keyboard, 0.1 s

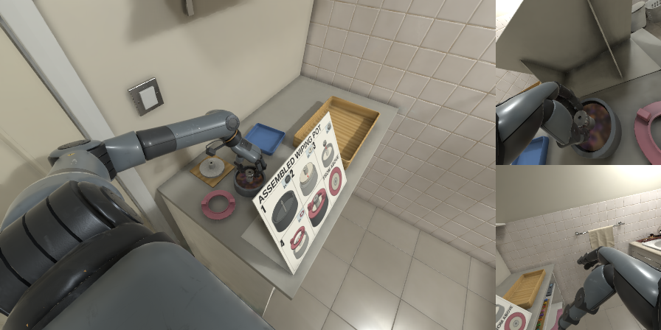R 499 316 85, -24 61 76, 89 -18 42, 96, tips 17 -13 122, 29 106 123, 6 107 125, -18 107 121. L 5 618 500, 0 100 2, -97 0 24, 36, tips 16 -21 123, 26 -73 125, 6 -73 124, -13 -41 65. Base. Head 38 49. Camera 695, 0 76 65, 100 0 0

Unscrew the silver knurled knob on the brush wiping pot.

L> e10 x1
